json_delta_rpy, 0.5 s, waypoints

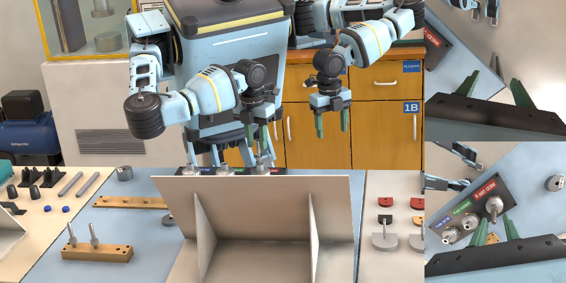R 325 -47 133, 0 0 -100, 83 56 0, 33. L 323 190 111, 0 0 -100, -1 100 0, 68. Base. Camera 1818 -601 862, -88 25 -41, 32 94 -12

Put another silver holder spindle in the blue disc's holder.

{"right": {"position": {"x": 66.7, "y": -51.2, "z": 1.4}, "rotation": {"roll": -0.1, "pitch": 0.4, "yaw": 30.9}, "grip": 0.41}, "left": {"position": {"x": 0.2, "y": 0.1, "z": 0.1}}, "base": {"forward": 0.1, "left": 0.1, "turn_left": 0.0}}
